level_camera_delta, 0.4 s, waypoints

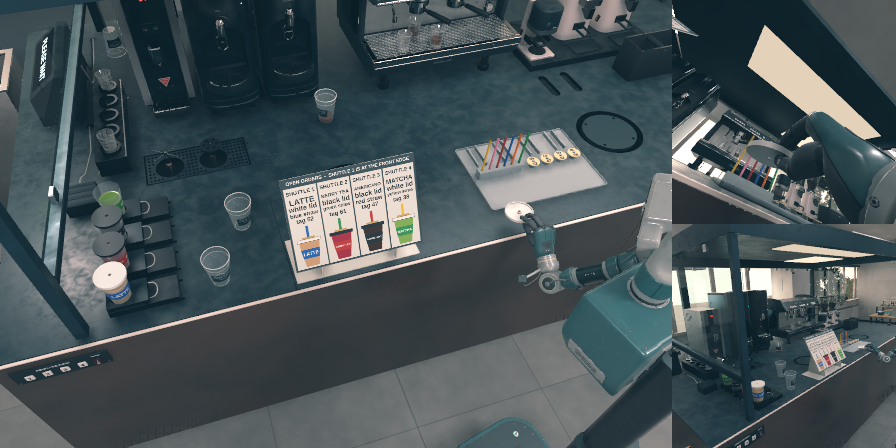R 628 1366 1162, -28 8 96, -2 -100 8, 0, tips 15 39 124, 24 52 125, 7 53 125, -10 43 56, -22 42 51. Base. Camera 1438, 0 77 64, 100 0 0

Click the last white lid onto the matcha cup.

R499498501500500500500t501513495i498493497m499494497r500500500l500500500 B500500500
